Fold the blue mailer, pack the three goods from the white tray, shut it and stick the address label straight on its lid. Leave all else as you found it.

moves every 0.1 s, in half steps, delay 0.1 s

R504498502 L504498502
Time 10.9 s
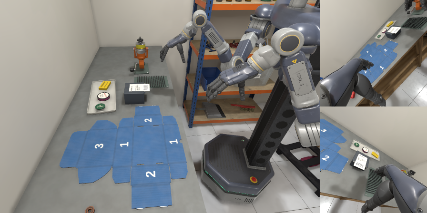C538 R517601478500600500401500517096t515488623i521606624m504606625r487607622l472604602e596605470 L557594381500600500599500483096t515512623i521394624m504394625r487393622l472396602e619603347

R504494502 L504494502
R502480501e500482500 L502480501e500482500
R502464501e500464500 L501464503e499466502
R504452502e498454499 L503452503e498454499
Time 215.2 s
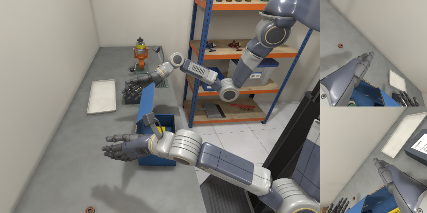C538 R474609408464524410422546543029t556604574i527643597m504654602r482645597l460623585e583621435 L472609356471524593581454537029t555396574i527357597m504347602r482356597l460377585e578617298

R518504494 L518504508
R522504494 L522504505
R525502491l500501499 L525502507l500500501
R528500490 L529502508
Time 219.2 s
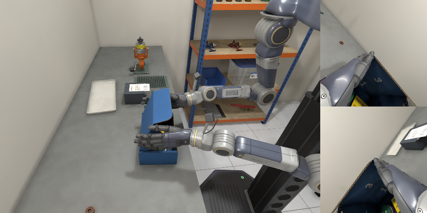C538 R497617391441505420420511559029t556605573i527643597m504654602r482644599l461621588e624623430 L496616372446506584583490554030t557397574i527357597m504347602r482356597l461377586e620623322

R511516485503496508500l499502496 L511518511501504507500t494500504
R511514485505496509500r500501499l500501499 L511516509501504507500l499501501
R513518490513496505500t501497504 L516522504490504502500
R517526496527496498500t501496505r500501499 L520532498477502499500
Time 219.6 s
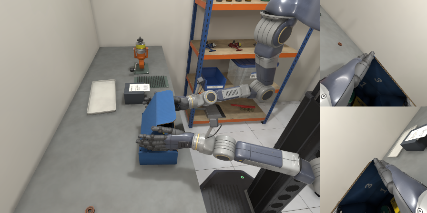C538 R499619391440501420420505560029t556605573i527643597m504654602r483644598l460623583e625622437 L498618372446502584584497554030t558397574i527357597m504347602r482356597l461378586e621622317

R524532499535498493500t500496506l500499502 L524536495470502494500l499500500
R530532500535498489500 L528534495469502491500t493499504l500499499
R538536497527498483500t499496506l500500501 L536538496475500483500t493499504l501499498
R545542491513500475500t500497506l500501500 L547546503487498475500t495500503l501499499
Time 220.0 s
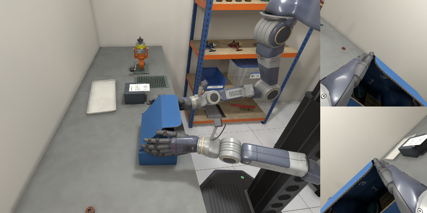C538 R504625394440520422420495560029t555604574i527643597m504654602r482645597l460622586e632621433 L503624369446520582584506554029t554396575i527357597m504347602r482356597l459378586e627620318

R549548486504504469500t502496505e547478431 L551548509495496472500t496500503
R548550485500506470500e541476430 L548550510498494469500t497501503
R535540484499502476500t502497503l500501498 L535538509499496476500e528484527
R516520487t501498503 L518520510t507504502e510494507
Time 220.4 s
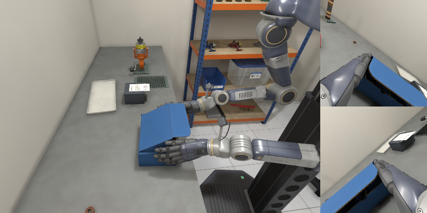C538 R514635394442534426423509564030t554603576i527643597m504654602r482645597l460623585e642616420 L513635368448535578581492558027t547393575i527357597m504347602r482356597l460377585e637616327

Rt501498503 Lt507504503
Rt501498503l500501499 Lt509504502
Rt502497502 L503502508498502499500
hold
